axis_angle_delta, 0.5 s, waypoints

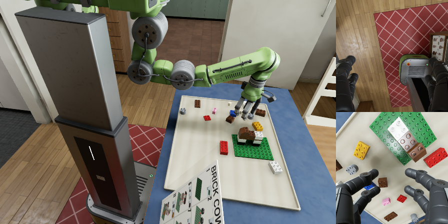R 152 -606 995, 2 3 -100, -87 49 0, 47, tips 18 -31 146, 18 31 146, -18 31 146, -18 -31 147. L 490 358 997, 0 0 -100, 0 -100 0, 126, tips 18 74 147, 18 -74 147, -18 -74 147, -18 74 147. Base. Camera -614 -493 1580, 72 23 -65, 32 -95 1

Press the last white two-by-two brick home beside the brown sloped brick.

right position: 12.9 -1.1 -2.2; rotation: 0.07 -0.08 -0.99 32.3; gripper: 4.7; thumb: 0.0 0.0 0.0; index: 0.0 0.0 0.0; middle: 0.0 0.0 0.0; ring: 0.0 0.0 0.0
left position: 0.0 0.0 0.0; rotation: -0.50 -0.86 0.08 0.1
base: 0.0 0.0 0.0
